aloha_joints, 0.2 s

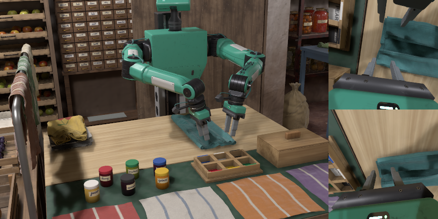R joints 90 13 -97 47 -76 77 -63, 790 -86 837, 2 20 -98, -99 -9 -4, 45. L joints 86 9 -86 48 92 -80 -47, 784 32 837, 5 -20 -98, -100 -9 -3, 43. Torso joints 521. Base. Camera 2206 -581 1462, -92 21 -32, 24 97 -4
[1.493, 0.150, -1.507, 0.830, 1.602, -1.390, -0.814, 0.39, 1.570, 0.221, -1.697, 0.820, -1.326, 1.347, -1.099, 0.41, 0.521, 0.000, 0.000, 0.000]

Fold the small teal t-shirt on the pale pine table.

[1.479, 0.143, -1.507, 0.819, 1.595, -1.379, -0.819, 0.41, 1.557, 0.221, -1.700, 0.819, -1.331, 1.335, -1.101, 0.41, 0.521, 0.000, 0.000, 0.000]
